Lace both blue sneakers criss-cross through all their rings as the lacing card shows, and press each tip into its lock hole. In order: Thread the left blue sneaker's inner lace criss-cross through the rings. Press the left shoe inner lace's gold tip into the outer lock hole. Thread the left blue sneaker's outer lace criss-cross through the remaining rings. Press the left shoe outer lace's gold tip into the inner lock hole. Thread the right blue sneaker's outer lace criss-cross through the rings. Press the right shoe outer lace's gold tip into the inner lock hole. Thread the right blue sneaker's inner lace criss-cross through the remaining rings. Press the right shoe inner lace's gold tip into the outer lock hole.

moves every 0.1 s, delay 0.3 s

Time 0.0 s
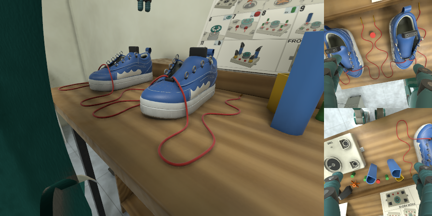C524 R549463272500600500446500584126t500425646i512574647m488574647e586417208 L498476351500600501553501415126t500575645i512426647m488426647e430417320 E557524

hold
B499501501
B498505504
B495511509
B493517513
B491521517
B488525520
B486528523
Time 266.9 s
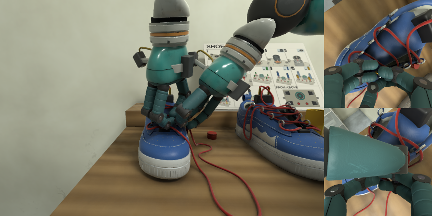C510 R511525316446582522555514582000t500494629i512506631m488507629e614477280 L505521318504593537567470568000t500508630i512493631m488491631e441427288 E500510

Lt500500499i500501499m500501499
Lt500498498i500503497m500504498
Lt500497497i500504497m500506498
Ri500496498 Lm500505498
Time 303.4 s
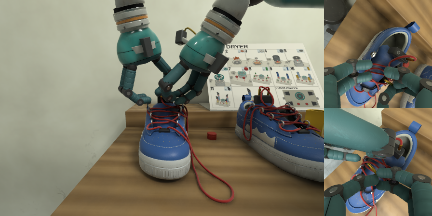C510 R506513325457582537572507569000t500493629i512506631m488503630e606472287 L494511330523590537583462542018t500518629i512483630m488483631e417434287 E500510

R489497503489511491500 L485501512501511488500
R490498503490511491500 L486501512501510488500
R492501504492509492500 L491504511501508490500
R495504505495506495500 L496507509502505493500
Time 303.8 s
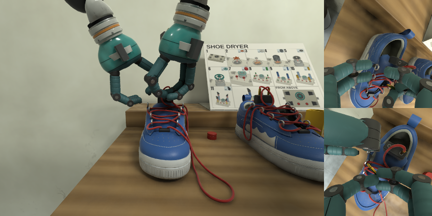C510 R502512326475593528584506554000t500493629i512505630m488503630e592466295 L489511335544584533580447528018t500518629i512483630m488483631e402441284 E500510

R498510506497503497500 L501511507501503497500
R500513505499501499500 L504513506
R500509503 L504510503
hold
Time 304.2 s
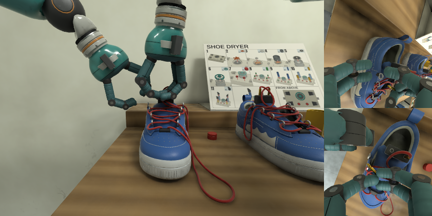C510 R499513328488597520590502543000t500493629i512505631m488503630e580464298 L486513339557577529575437519018t500518629i512483630m488483631e394449281 E500510

R500500500
hold
hold
Le497507500
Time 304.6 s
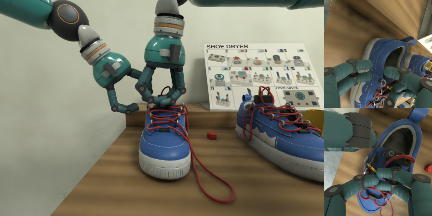C510 R499516329488597520590502543000t500493629i512505631m488503630e579465299 L487517341557577528575437518018t500518629i512483630m488483631e395452283 E500510

Le493517500
L500500500e493521501
Re500501500 Le494522501
Le494523500
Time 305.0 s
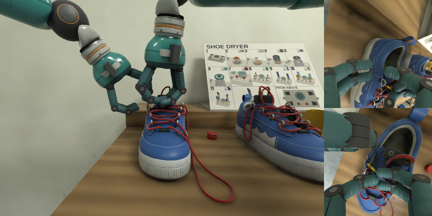C510 R499516329488597520590502543000t500493629i512505631m488503630e579465299 L487516341557577529575437518018t500518629i512483630m488483631e395453283 E500510

Le495523500
Le496523500
L501500500500500499500e497524500
Le498525500
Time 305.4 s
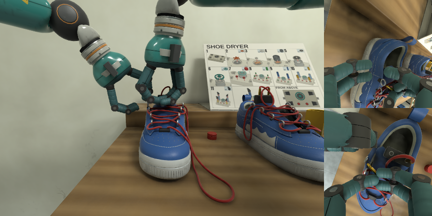C510 R499516329488597520590502543000t500493629i512505631m488503630e579466299 L487516341557577529576437518018t500518629i512483630m488483631e392462283 E500510

Le501525501
Le502518501
hold
hold
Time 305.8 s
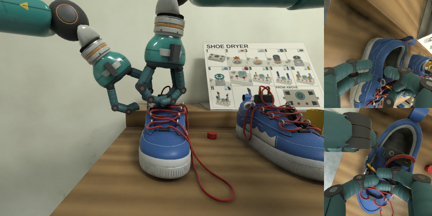C510 R499516329488597520590502543000t500493629i512505631m488503630e579466299 L487516341558577529575437518018t500518629i512483630m488483631e391472284 E500510

hold
R500501501503499499500
R500502502505497499500
R500503502506497498500
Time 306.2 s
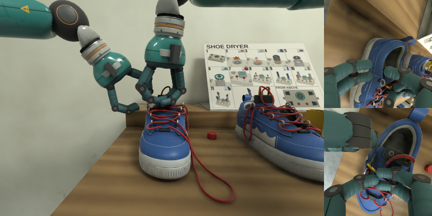C510 R499516329488597520590502543000t500493629i512505631m488503630e579466299 L487516341558577529575437518018t500518629i512483630m488483631e391477284 E500510

R500503502505497498500
R499502501503498499500 L501500498503501500500
R499501501 L503500496506502500500t500495500i500504500m500505500
R497500501 L503499494t500494500i500505500
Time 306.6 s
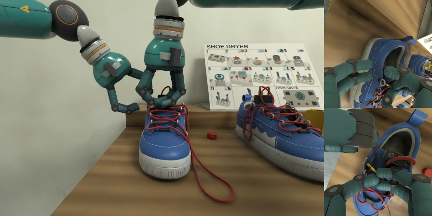C510 R499517330490596526589497546000t500493629i512505631m488503630e579466299 L487516341558577529575437518018t500518629i512483630m488483631e391477284 E500510

R495501502 L501497494502501500500m500505500
R494501502500502499500 L501497495t500500499i500501500m500501500
R494500502499505498500 L502498496500500500500t500498498i500502499m500502498
R493500502498509497500 L502500498t500501500i500501500m500501499
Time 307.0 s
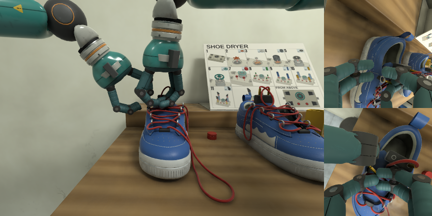C510 R498517330490596528588496547000t500493629i512505631m488503630e578466299 L488516339558575532575436513010t500514629i512486630m488487631e390477283 E500510

R493500502497511496500 L503502499t500498499i500503499m500503499
R494500501498508497500 L503503499t500495498i500505498m500505498
R497500500499504499500 L503502499t500499501i500501501m500500501
R499500500500502500500 Lt500499500i500501500m500501500
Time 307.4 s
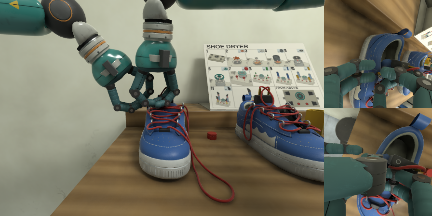C510 R496518331496596526592494539000t500493629i512505631m488503630e573465300 L489515338558575532576436513007t500513628i512488630m488489630e390477283 E500510

Lt500502502i500498501m500498501
L500500500
Li500499501
Lt500496501i500504501m500503501
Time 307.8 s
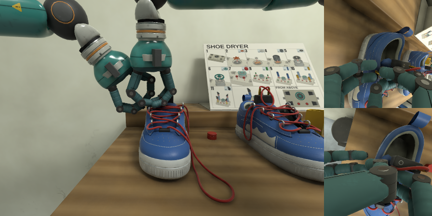C510 R495518331499597525594493533000t500493629i512505631m488503630e569465301 L490516337558575532575436513003t500510628i512490630m488491630e390477283 E500510

Lt500495500m500504500
Lt500495500i500505500m500505500
Lt500500499i500501499m500501500
Lt500498498i500502498m500502499
Lt500498498i500502498
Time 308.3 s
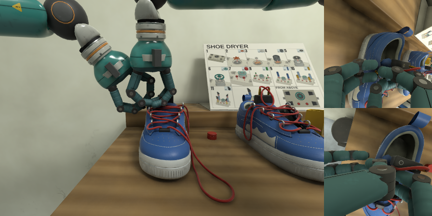C510 R495518331499597525594492533000t500493629i512505631m488503630e569465301 L490516337558575532575436513000t500508630i512492631m488493630e391477283 E500510

Lt500498499i500502499
hold
hold
Ri500498499
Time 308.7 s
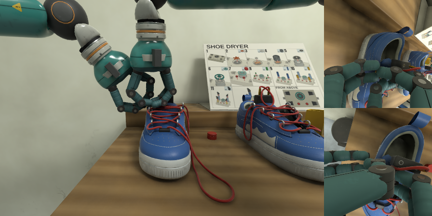C510 R495518331499597525594492533000t500493629i512505631m488503630e569465301 L490516337558575532575436513000t500506628i512495629m488494630e391477283 E500510

Rt500500499i500501499m500503500
Rt500497500i500504500m500506501 Lt500498499
Rt500496500i500505500m500507501
Rt500496501 Lm500502499
Ri500504500 Li500501500
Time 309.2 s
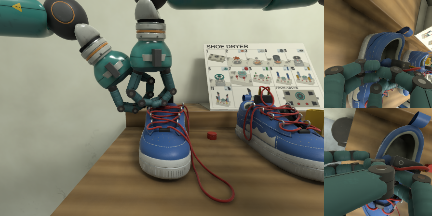C510 R495518331499597525594492533000t500493629i512506630m488504630e569465301 L490516337558575532575436513000t500506628i512495629m488494630e391477283 E500510

R501498498i500503501
R504494496
R505492495502499500500t500495500i500505501m500504500 L500500500500499501500
R505494495505497500500t500496500i500503500 L500500500501498501500
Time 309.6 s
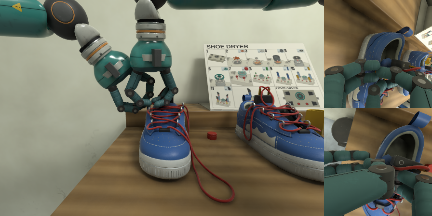C510 R495518331499597525594492533004t500489629i512509630m488510631e569465301 L490516337558575532575436513000t500506628i512495629m488494630e391477283 E500510

R505497497509494501500 L500500499502496502500
R506500499513492501500 L499500499503495504500
R506502499515492501500 L499500499503494505500
R506502499515491501500 L499500499503494504500
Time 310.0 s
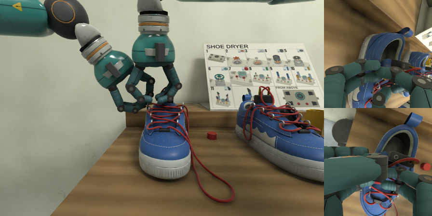C510 R496515329498596529593491535011t500485630i512514631m488513631e571463300 L490516337557575533576436514000t500506628i512495630m488494630e391477283 E500510

R505502499515491501500 L499500500504494504500
R506501499515491501500 L499500500504494505500
R506502499515491501500e517500495 L499500499503493505500
R506502499515491501500e516502495 L500499499503493504500
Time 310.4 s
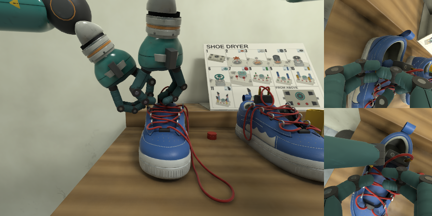C510 R499515329492587548589484544013t500485630i512514631m488514631e579463299 L489516337550576541578440517000t500506628i512495630m488494630e392476284 E500510

R504501499511493501500 L500499500503495503500
R502501500505497501500
hold
hold
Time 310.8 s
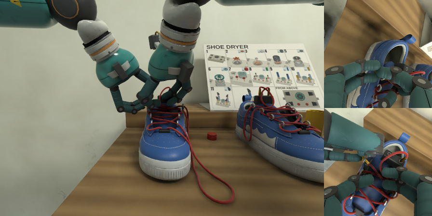C510 R501516329483574565582475551013t500485630i512514631m488514631e586464297 L488516337540577550580444522000t500506628i512495630m488494630e394475286 E500510

hold
L496500501
L493501502
L491501502
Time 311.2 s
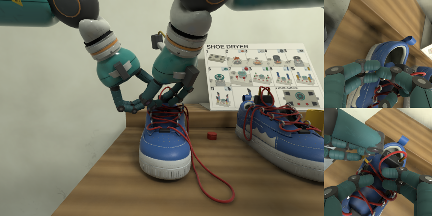C510 R501515330480571568581473552013t500485630i512514631m488514631e587465296 L488516337538577552580445523000t500506628i512495630m488494630e395475286 E500510

L491500502
L493498502
L496497501
L498498501
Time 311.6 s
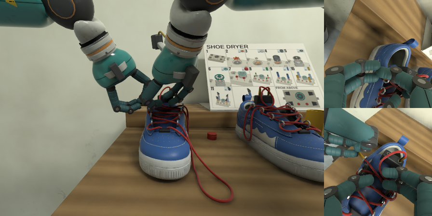C510 R501515330480571568581473552013t500485630i512514631m488514631e587465296 L485516338538577552580445523000t500506628i512495630m488494630e393475285 E500510

hold
hold
hold
L499500500
L498500500
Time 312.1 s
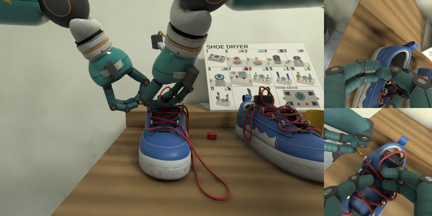C510 R501515330480571568581473552013t500485630i512514631m488514631e587465296 L484516338538577552580445523000t500506628i512495630m488494630e391474284 E500510

L497500501
L495500501
L494500500
R499500500 L494499499
R497498500498498501500 L495497498497498502500
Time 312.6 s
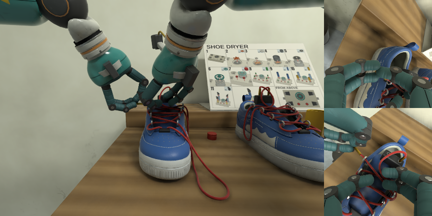C510 R501515330480571568581473552013t500485630i512514631m488514631e587465296 L483516339538577552580445523000t500506628i512495630m488494630e391474283 E500510

R494495500495496502500 L497494497493496504500
R492493500493495503500 L499491496490494506500
R490492500492495503500 L499490494488493507500
R488491500492494503500 L499489493487492507500
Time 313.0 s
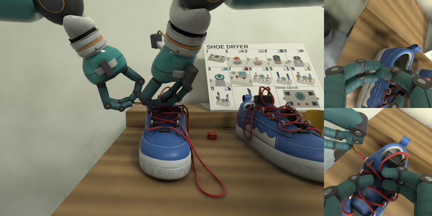C510 R500515329478572566580475554013t500485630i512514631m488514631e587465296 L480515338535579550581447526000t500506628i512495630m488494630e390473282 E500510

R489491500492494503500 L499490494488492507500
R493494500495497502500 L500494496493496504500
R498498500498499501500 L500498498497499502500
R499500500
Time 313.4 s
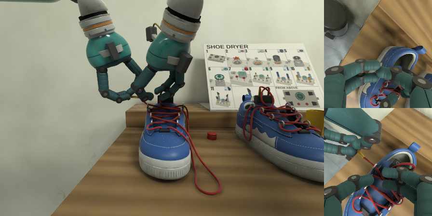C510 R496512329470578555577485563013t500485630i512514631m488514631e588463296 L479510335523590538581461543000t500506628i512495630m488494630e396468287 E500510

L500500500500500500500
R498500500500500501500t500501500
R491499501498498505500t500503499i500498499m500498499
R484499502496496509500t500502500i500498500m500498500
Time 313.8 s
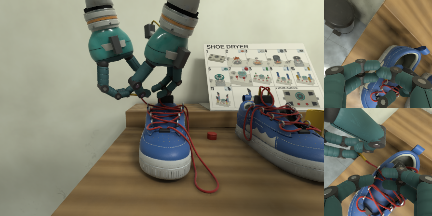C510 R494511329468580551576489565013t500485630i512514631m488514631e588462296 L479509334519592534581466547000t500506628i512495630m488494630e399466289 E500510

R483501503496496508500t500502499i500499499m500498499
R486502503497497506500t500503498i500498499m500497499
R490504503t500499500i500500501m500500501
R493505503t500501500i500499500m500499500
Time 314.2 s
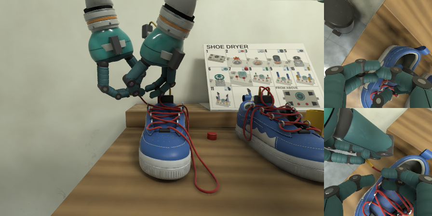C510 R490510330460579547574497568009t500487629i512513630m488513630e588464296 L479510334519592534581465547000t500506628i512495630m488494630e399466289 E500510

R496504502t500499502i500500501m500500501
Rt500500501
hold
hold
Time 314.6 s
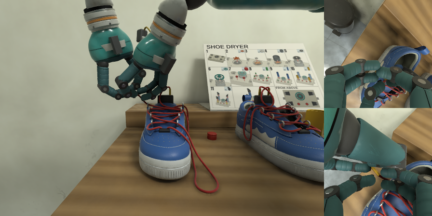C510 R485512331456578545572502569007t500488629i512512630m488512631e586467297 L479510334519592534581465547000t500506628i512495630m488494630e399466289 E500510

R501499500
R501499499t500504500i500496500m500495500
Rt500505500i500495500
Rt500505500i500495500m500494500
Rt500504500i500495500m500494500
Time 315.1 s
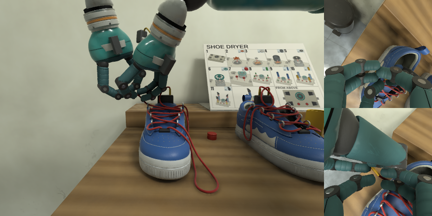C510 R485512331456578545572502569007t500487630i512512631m488511631e586467297 L479510334519592534581465547000t500506628i512495630m488494630e399466289 E500510

Rt500504500i500495500m500494500
Rt500501499i500498499m500498499
Rt500504497i500495497m500497497
Rt500505496m500497497
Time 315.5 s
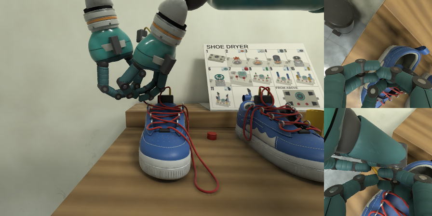C510 R485512330456578545572502569000t500493630i512507632m488504631e586467297 L479510334519592535581465547000t500506628i512495630m488494630e399466289 E500510

Rt500505497i500495497
Rt500506497i500494497m500497499
Rt500508495i500492496m500495497 Lt500499500m500501500
Lt500501500i500499500m500499500
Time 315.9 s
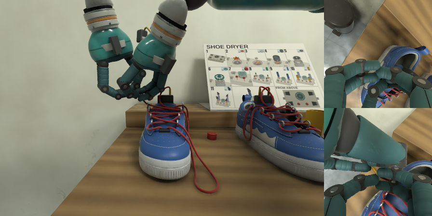C510 R485512331456578545572502569000t500493630i512506631m488502630e586467297 L479509334519592534581465547000t500506628i512495630m488494630e399466289 E500510

Rm500495497 Lt500503500i500498500m500498500
Lt500504500i500496500m500496500
Lt500504500i500495500m500495500
hold
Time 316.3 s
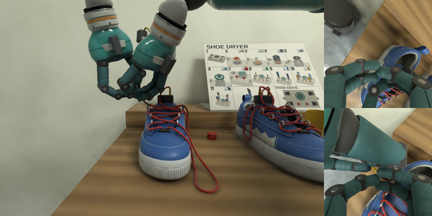C510 R485512331456578545572501569000t500494630i512506631m488501630e586467297 L479509334519592534581465547000t500506629i512495630m488494630e399466289 E500510

Rt500504497i500495497m500498499 Li500498500m500497500
R501500500t500503498i500496498m500499500 L499500500t500504500i500496500m500496500
R506498500 L496499500t500507501i500493501m500494501e496495497
R510494499 L492499501
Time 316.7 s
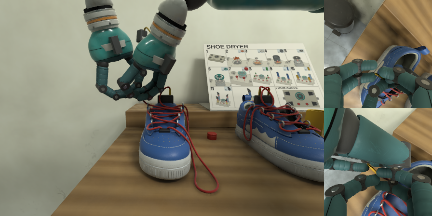C510 R485512331456578545572502569000t500494630i512506631m488501630e586467297 L479510334519592535581465547004t500511629i512490630m488489630e399466289 E500510

R508485500 L490497501
R504476502 L488495500m500499500
R501471502e502480497 L488494501
R500470501499500500500 L490495503499499500500
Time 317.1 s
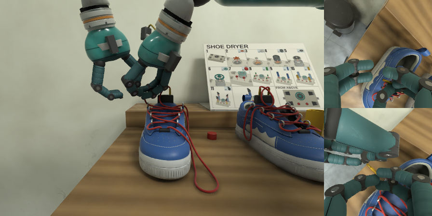C510 R488510330456578545572502569000t500494630i512506631m488502630e588466296 L477509335519592534581465547016t500517629i512484630m488484630e397465288 E500510

R499465500 L496496509496498499500
R497461498 L502497515493497499500
R496459496 L506498517492497499500
R495458495 L506498517491497499500
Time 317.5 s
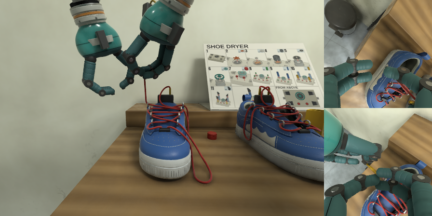C510 R489497331456578544572502569000t500494630i512506631m488502630e589459295 L472507336519592534581466548017t500518629i512483631m488483630e394464286 E500510

R495457496 L506498518491497499500
R495458496 L506498518492496499500
R495458496 L507498518492496499500
R496457496 L506498518492497499500
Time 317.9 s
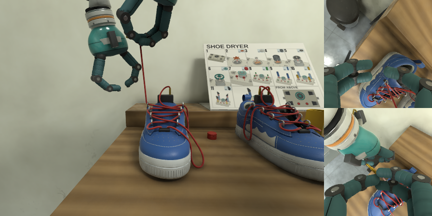C510 R487479329456578544572502569000t500494630i512506631m488502630e586450294 L474506343520596522578471556017t500518630i512483631m488483630e401464290 E500510

R496458496e491477493 L506498518492497500500
R496459496 L506498517492497500500
R496465496 L504499512495497499500
R497471497 L502500507497498499500
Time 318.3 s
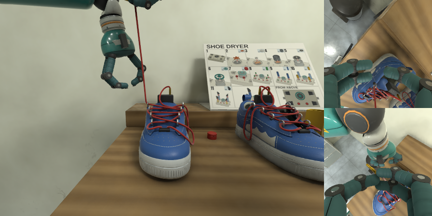C510 R485460328456578544572502569000t500494630i512506631m488502630e581441292 L477505350520597510574478563017t500518630i512483631m488483630e410464295 E500510

R497476498 L501500503
R498480498
R499488499
hold
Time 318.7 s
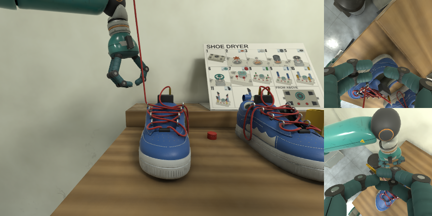C510 R483446326456578544572502569000t500494630i512506631m488502630e577433290 L479504355521598503572482567017t500518630i512483631m488483630e419464298 E500510

hold
hold
hold
R501508501502499493500
R501517502504498486500
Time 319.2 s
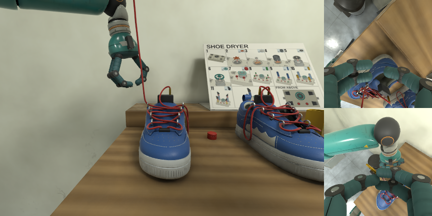C510 R483442326456578544572502569000t500494630i512506631m488502630e574431289 L479504355521598504572482567017t500518630i512483631m488483630e419464298 E500510

R500520502504497482500
R501519502504497482500
R501520502504497482500
R501520501504497482500
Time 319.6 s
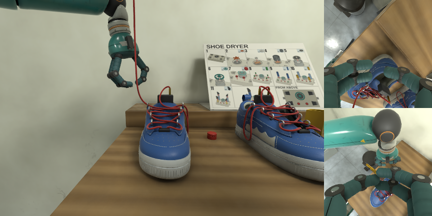C510 R484446326466582546570490570000t500494630i512506631m488502630e572430289 L479504355521598504572482567017t500518630i512483631m488483630e419464298 E500510

R501520501504497482500
R501520501503498482500
R501520502504498482500
R501519502504497482500
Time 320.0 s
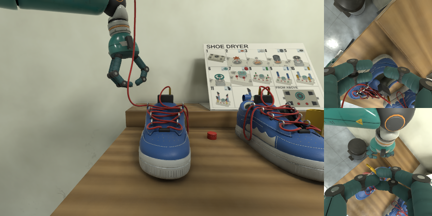C510 R485455327487586550561467572000t500494630i512506631m488502630e564428289 L479504355521598504572482567017t500518630i512483631m488483630e419464298 E500510

R501520502504497482500
R501520502504497483500
R501520501504497483500
R501520501504497482500
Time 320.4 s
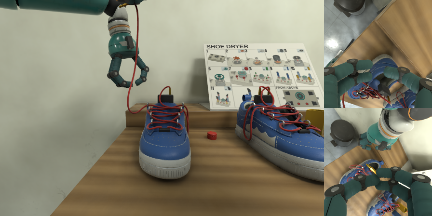C510 R486464328508583555546448572000t500494630i512506631m488502630e556428289 L479504355521598504572482567017t500518630i512483631m488483630e419464298 E500510

R501521501504497482500e478501497
R501520502504498483500e478498494
R501520502503498483500e477498493
R502521501503497482500e477501494
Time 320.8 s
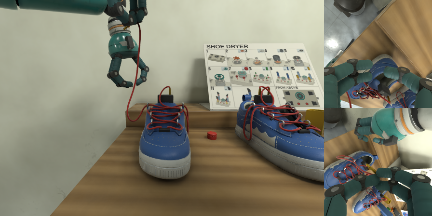C510 R487473329527575560527434570000t500494630i512506631m488502630e547429289 L479504355521598504572482567017t500518630i512483631m488483630e419464298 E500510

R502521501504497482500
R502521502504497482500
R503520503504497483500e478507495 L501500500
R505520504504497483500e478505493 L503500500499500501500
